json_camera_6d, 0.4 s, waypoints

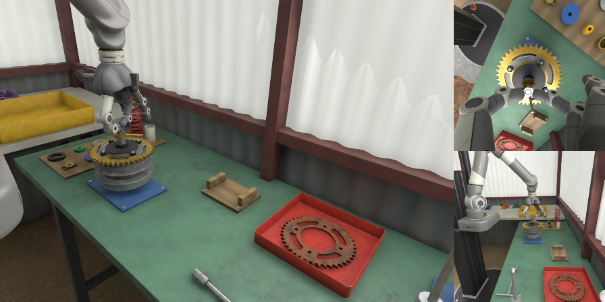R -292 -64 811, -5 90 43, 19 -42 89, 13, tips 0 -21 158, 30 107 170, 0 16 160, -30 109 169. Base. Camera 1243, 5 -90 -44
{"arm": {"position": [-0.292, -0.064, 0.811], "rotation": [-0.981, -0.124, 0.149, 0.188, -0.416, 0.890], "gripper": 0.013, "thumb": [0.000, -0.021, 0.158], "index": [0.030, 0.107, 0.170], "middle": [0.000, 0.016, 0.160], "ring": [-0.030, 0.109, 0.169]}, "base": [0.000, 0.000, 0.000]}

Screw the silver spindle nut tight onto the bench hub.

{"arm": {"position": [-0.291, -0.063, 0.810], "rotation": [-0.503, -0.397, 0.767, 0.863, -0.182, 0.472], "gripper": 0.000, "thumb": [0.000, -0.011, 0.153], "index": [0.030, 0.099, 0.174], "middle": [0.000, 0.001, 0.152], "ring": [-0.030, 0.100, 0.173]}, "base": [0.000, 0.000, 0.000]}
